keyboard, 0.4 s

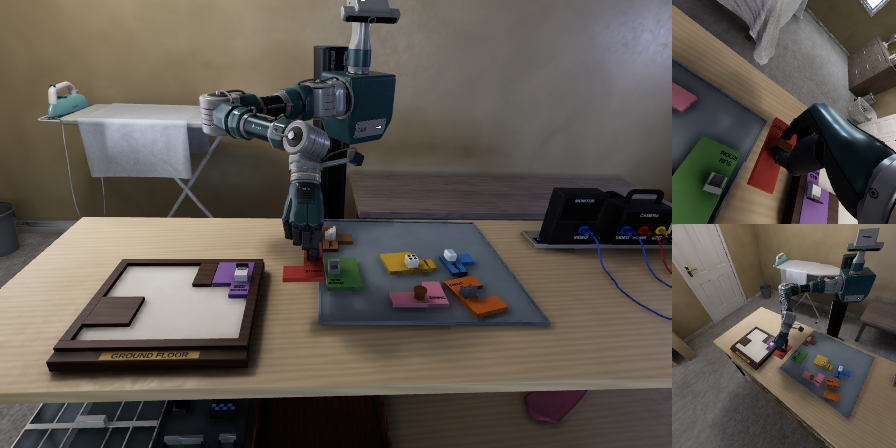R -31 415 688, 0 100 5, 4 5 -100, 2, tips 16 35 124, 17 59 125, 7 45 63, -11 42 56, -22 42 51. Base. Camera 531, 2 45 89, 100 -4 0

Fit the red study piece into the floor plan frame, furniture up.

> a76 s57 q1 x2
